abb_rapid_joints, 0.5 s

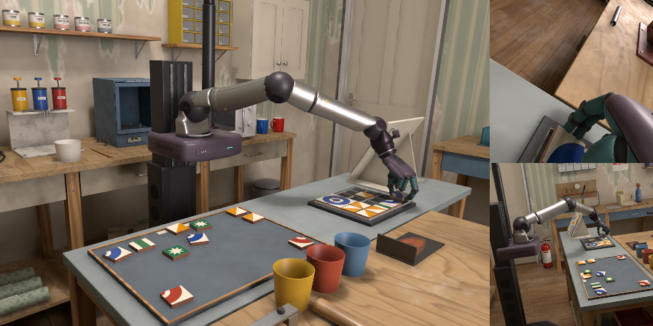R joints -15 75 47 51 -79 47 72, 681 394 904, -9 13 -99, 100 0 -9, 43, tips 16 18 124, 24 75 125, 6 75 125, -10 43 56, -22 42 51. Torso joints 738. Base. Camera 1239 -850 1311, -71 66 -24, 68 73 3
MoveAbsJ [-15.1,75.3,47.4,51.4,-78.5,47.5,71.7], vmax, fine, tool0;
g_MoveTo 42.5;
Set_thumb [15.9,17.9,124.3];
Set_index [23.5,75.4,125.2];
Set_middle [6.2,75.4,125.4];
Set_ring [-10.0,43.2,56.1];
Set_little [-21.9,41.9,50.7];
Set_torso [738.5];
Set_base [0.0,0.0,0.0];

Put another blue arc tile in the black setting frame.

MoveAbsJ [-16.3,76.3,45.6,50.5,-79.6,47.4,72.3], vmax, fine, tool0;
g_MoveTo 27.7;
Set_thumb [15.9,29.9,122.3];
Set_index [22.9,69.5,124.3];
Set_middle [6.1,69.6,124.1];
Set_ring [-10.1,43.0,56.0];
Set_little [-21.2,41.1,51.4];
